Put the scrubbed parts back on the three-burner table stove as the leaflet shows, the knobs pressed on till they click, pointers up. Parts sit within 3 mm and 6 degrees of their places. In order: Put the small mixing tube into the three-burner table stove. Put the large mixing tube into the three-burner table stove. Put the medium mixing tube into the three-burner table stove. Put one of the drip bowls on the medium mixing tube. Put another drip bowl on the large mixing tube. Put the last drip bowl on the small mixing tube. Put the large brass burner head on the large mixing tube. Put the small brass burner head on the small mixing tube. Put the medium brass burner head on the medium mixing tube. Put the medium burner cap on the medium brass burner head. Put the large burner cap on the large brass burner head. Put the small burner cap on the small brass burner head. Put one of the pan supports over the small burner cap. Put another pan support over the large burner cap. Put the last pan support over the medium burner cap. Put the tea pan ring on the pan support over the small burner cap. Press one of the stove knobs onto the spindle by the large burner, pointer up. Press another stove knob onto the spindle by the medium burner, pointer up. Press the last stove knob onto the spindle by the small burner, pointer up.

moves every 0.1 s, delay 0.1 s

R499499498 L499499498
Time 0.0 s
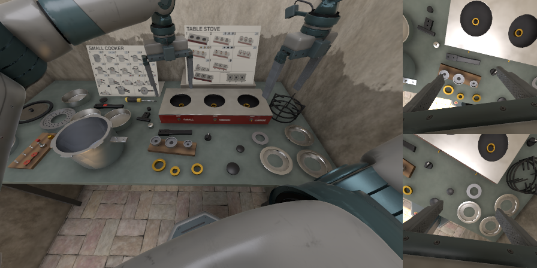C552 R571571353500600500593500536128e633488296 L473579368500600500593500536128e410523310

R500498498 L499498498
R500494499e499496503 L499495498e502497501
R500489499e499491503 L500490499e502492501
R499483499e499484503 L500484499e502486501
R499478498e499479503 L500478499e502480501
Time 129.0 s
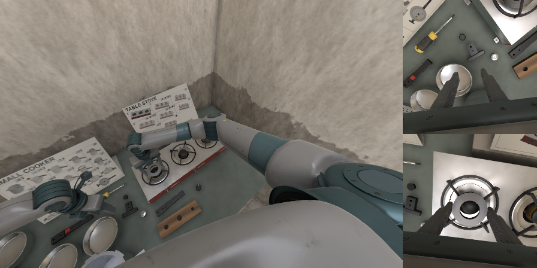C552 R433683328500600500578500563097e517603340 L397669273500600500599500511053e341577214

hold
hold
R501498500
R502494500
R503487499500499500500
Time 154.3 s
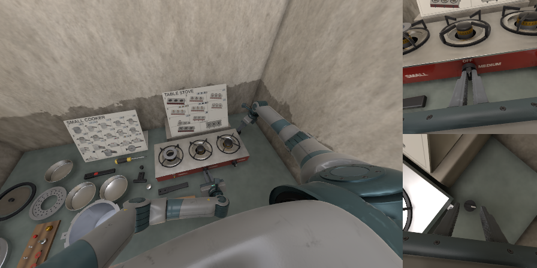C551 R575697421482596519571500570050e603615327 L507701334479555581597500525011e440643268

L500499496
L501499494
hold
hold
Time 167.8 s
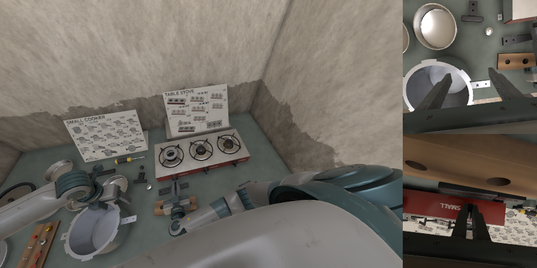C552 R462701319477539589403500475011e554653288 L407669281500600500597500526089e347593222

R497500518
R498499515
R498500514
R499500510
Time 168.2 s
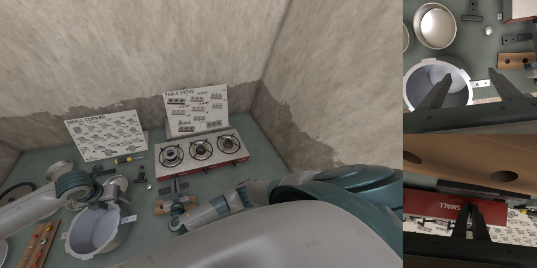C551 R461701322477540589403500475011e553652291 L407669281500600501597500526089e346593223

R500500505
R501500500
R502500496
R502500496
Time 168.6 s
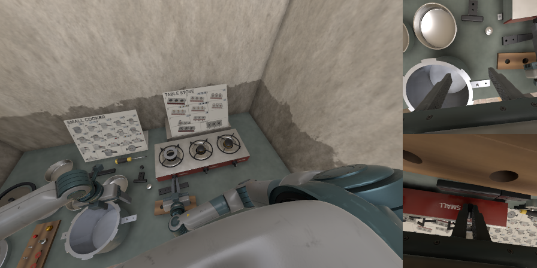C551 R461701321477540589403500475011e554653290 L407669281500600500597500526089e346593223

hold
hold
R502500496501500500515
hold
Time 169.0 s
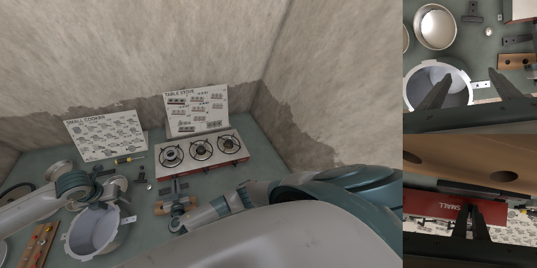C552 R462701320477540589403500475011e554653288 L407669281500600500597499526089e347593222

R502499497
hold
R501499498
R503498492
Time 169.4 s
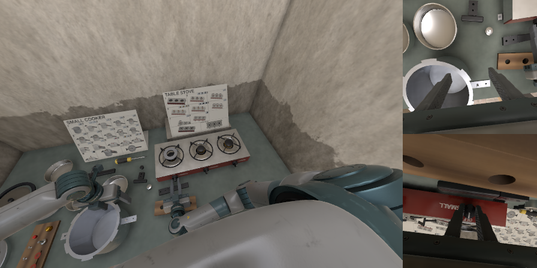C552 R462701320477539589403501475026e554653288 L407669281500600500597500526089e347593222

R505496484e500502495
R507491476e502502493
R507485474500500500540
R506475479500500500540
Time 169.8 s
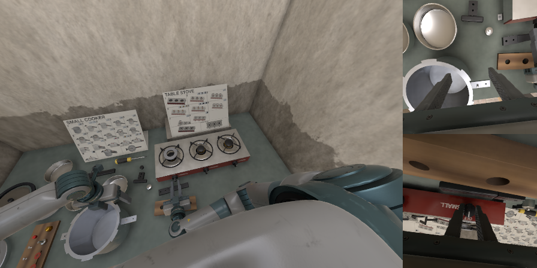C552 R463700315477539589403501475026e555653286 L407669281500600500597499526089e347593222

R504465486500500500540e507502492
R504453488500500501531e512505480
R505446485e516509464
R507450481e515509456
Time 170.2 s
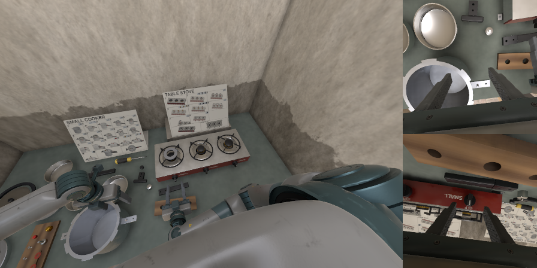C552 R464689310477540589403500474066e559655281 L407669281500600500597499526089e347593222

R507459479501501500500e512508456
R506473484e507505468
hold
hold
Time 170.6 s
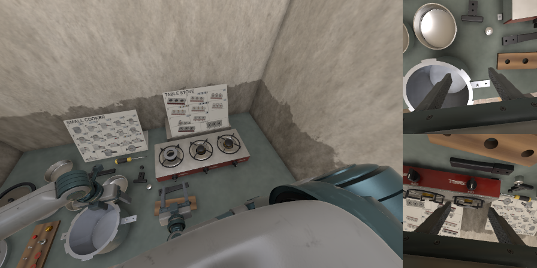C551 R466677304477540589403500475090e562657271 L407669281500600500597499526089e346593222

hold
hold
hold
hold
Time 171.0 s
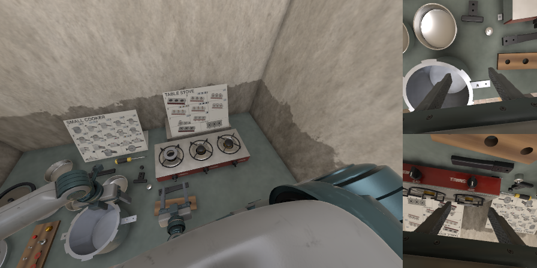C552 R466676304477539589403501475090e562657270 L407669281500600500597499526089e347593222

hold
hold
hold
hold
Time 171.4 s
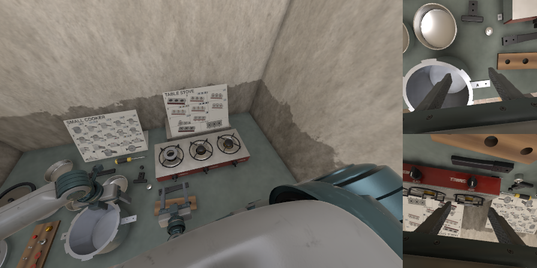C552 R466676304477539589403501475090e562657270 L407669281500600500597499526089e347593222

hold
hold
hold
hold
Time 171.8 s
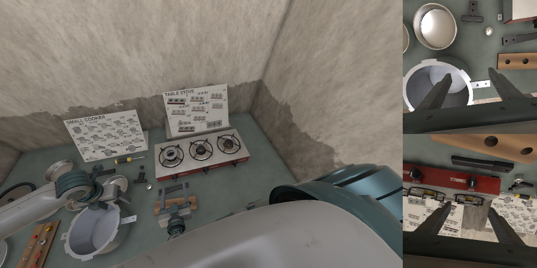C552 R466676304477539589403500475090e562657270 L407669281500600500597500526089e347593222

done
